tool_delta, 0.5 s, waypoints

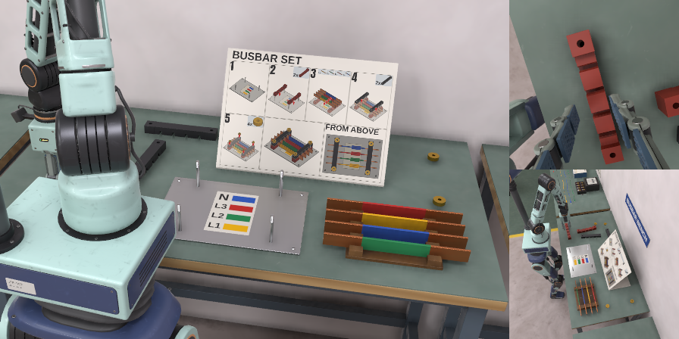R -392 789 1102, 0 100 -1, 11 1 99, 45. Base. Camera 860, 2 55 84, 100 -3 0

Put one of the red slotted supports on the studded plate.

R498505542500500499500 B500500500
